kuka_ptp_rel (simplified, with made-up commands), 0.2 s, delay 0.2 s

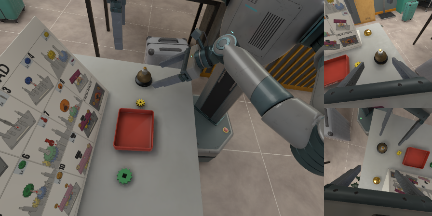R joints 124 51 -112 112 -69 87 98, 538 -289 210, 0 0 -100, 67 74 0, 128. L joints 85 16 -97 133 -141 64 -110, 460 -154 80, 36 -63 -69, -86 -51 3, 106. Torso joints 654. Base. Camera 856 138 553, -50 -30 -81, -69 71 16

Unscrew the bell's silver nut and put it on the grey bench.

R: PTP_REL {A1 -0.63, A2 -0.42, A3 -0.67, A4 3.25, A5 -0.91, A6 -2.47, A7 8.67}
R: GRIP(88.0)
L: PTP_REL {A1 -0.56, A2 -0.57, A3 -0.32, A4 -0.90, A5 -0.60, A6 -0.14, A7 -0.23}
